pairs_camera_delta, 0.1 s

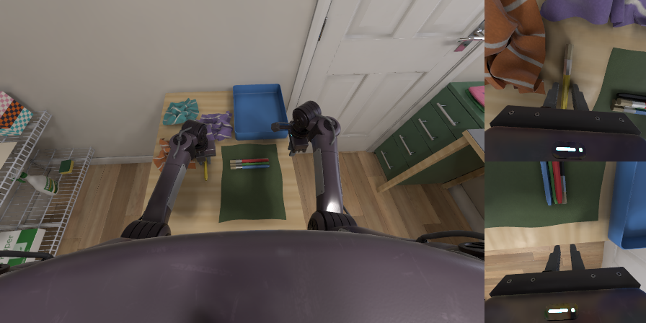R 198 -44 778, 0 49 87, -5 -87 49, 19. L -160 1 829, 0 49 87, 99 -10 6, 26. Base. Camera 1500, 0 -49 -87

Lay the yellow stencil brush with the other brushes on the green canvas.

R: position x=+0 y=+0 z=+0 rotation rx=+0.1 ry=+0.0 rz=+0.0 | L: position x=+0 y=+0 z=+0 rotation rx=+0.1 ry=+0.1 rz=+0.0 grip=-4 | base forward=+0 left=+0 turn_left=+0.0
